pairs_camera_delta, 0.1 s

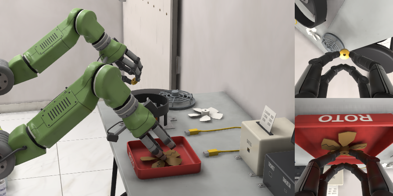R 48 129 1248, 61 68 41, -23 -35 91, 17, tips 18 -15 146, 18 18 146, -18 6 143, -18 -5 142. L -41 -74 1623, 64 64 43, -70 25 67, 19, tips 18 18 146, 18 -16 147, -18 -6 146, -18 4 146. Base. Camera 609, 0 -93 -36

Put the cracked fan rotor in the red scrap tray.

R: position x=+0 y=+3 z=+1 rotation rx=+0.2 ry=+0.1 rz=-0.3 grip=-15 thumb thumb_x=+0 thumb_y=+23 thumb_z=-12 index index_x=+0 index_y=-32 index_z=-17 middle middle_x=+0 middle_y=-21 middle_z=-12 ring ring_x=+0 ring_y=+20 ring_z=-12 | L: position x=+0 y=+0 z=+0 grip=-15 thumb thumb_x=+0 thumb_y=-15 thumb_z=-6 index index_x=+0 index_y=+21 index_z=-9 middle middle_x=+0 middle_y=+23 middle_z=-12 ring ring_x=+0 ring_y=-23 ring_z=-13 | base forward=+0 left=+0 turn_left=+0.0
